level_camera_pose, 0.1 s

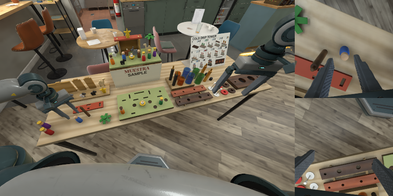R 396 358 311, 0 100 0, -99 0 11, 128. L -461 540 285, 0 100 0, -70 0 -72, 45. Base. Camera 639, 0 80 60, 100 0 0
R599589328500600500401500511128 L385635321500600500430500428045 B500500500

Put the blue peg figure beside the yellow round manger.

L385640321500600500430500428045
